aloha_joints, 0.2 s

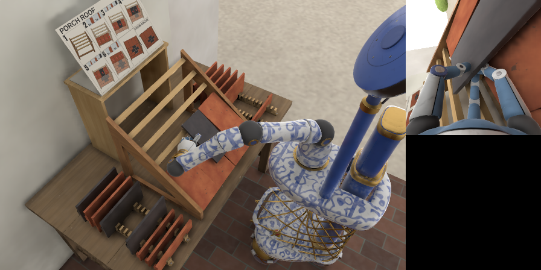R joints -48 66 -6 57 -51 100 -15, 549 212 912, 24 -90 -36, 46 43 -77, 5, tips 0 -13 144, 4 7 146, -6 8 145. Torso joints 481. Base. Camera -30 1040 2173, 34 -53 -78, -85 -53 -1
[-0.841, 1.144, -0.099, 0.998, -0.883, 1.743, -0.268, 0.03, 0.000, -0.013, 0.144, 0.004, 0.007, 0.146, -0.006, 0.008, 0.145, 0.481, 0.000, 0.000, 0.000]

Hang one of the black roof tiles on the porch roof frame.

[-0.835, 1.147, -0.098, 0.974, -0.870, 1.752, -0.261, 0.07, 0.000, -0.022, 0.144, 0.015, 0.010, 0.143, -0.016, 0.010, 0.143, 0.481, 0.000, 0.000, 0.000]
